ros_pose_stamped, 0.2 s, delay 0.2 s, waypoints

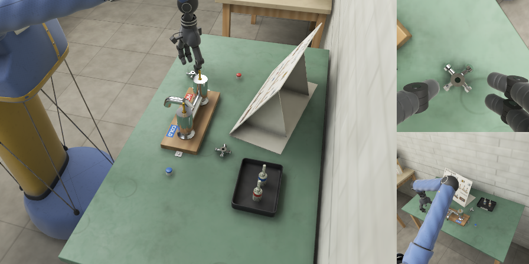R 687 184 60, 0 1 -100, -67 75 0, 59, tips 0 -41 176, 15 40 178, -15 40 178. Base. Camera 977 -978 894, -16 68 -72, 98 20 -3
pose: {position: {x: 0.6870, y: 0.1835, z: 0.0601}, orientation: {x: -0.357, y: 0.934, z: 0.003, w: 0.003}}
gripper: {position: 0.0591}
thumb: {thumb_x: 0.0000, thumb_y: -0.0414, thumb_z: 0.1759}
index: {index_x: 0.0152, index_y: 0.0400, index_z: 0.1778}
middle: {middle_x: -0.0152, middle_y: 0.0404, middle_z: 0.1779}
base: {forward: 0.0000, left: 0.0000, turn_left: 0.000}

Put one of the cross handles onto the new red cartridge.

pose: {position: {x: 0.6874, y: 0.1816, z: 0.0541}, orientation: {x: -0.357, y: 0.934, z: 0.004, w: 0.004}}
gripper: {position: 0.0508}
thumb: {thumb_x: 0.0000, thumb_y: -0.0374, thumb_z: 0.1759}
index: {index_x: 0.0152, index_y: 0.0350, index_z: 0.1778}
middle: {middle_x: -0.0152, middle_y: 0.0354, middle_z: 0.1779}
base: {forward: -0.0004, left: 0.0006, turn_left: 0.000}
